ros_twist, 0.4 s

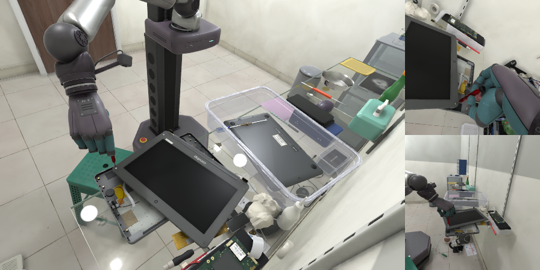R 510 -567 96, 7 3 -100, 97 -25 6, 1, tips 18 34 107, 19 55 108, 7 45 63, -11 44 56, -22 42 51. Camera 878 -664 503, -48 53 -70, 65 75 12

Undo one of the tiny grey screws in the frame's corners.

twist: {linear: {x: -0.003, y: 0.002, z: -0.003}, angular: {x: 0.02, y: 0.01, z: -1.41}}
gripper: {position: 0.000}
thumb: {thumb_x: 0.000, thumb_y: 0.000, thumb_z: 0.000}
index: {index_x: 0.000, index_y: 0.000, index_z: 0.000}
middle: {middle_x: 0.000, middle_y: 0.000, middle_z: 0.000}
ring: {ring_x: 0.000, ring_y: 0.000, ring_z: 0.000}
little: {little_x: 0.000, little_y: 0.000, little_z: 0.000}
